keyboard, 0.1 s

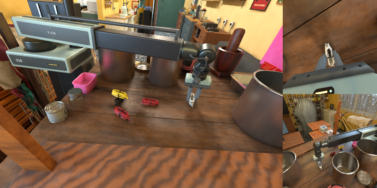R 299 422 571, 9 99 12, -96 6 28, 26. Camera 447, 4 58 81, 100 -7 0

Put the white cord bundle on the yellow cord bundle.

> r8 x10
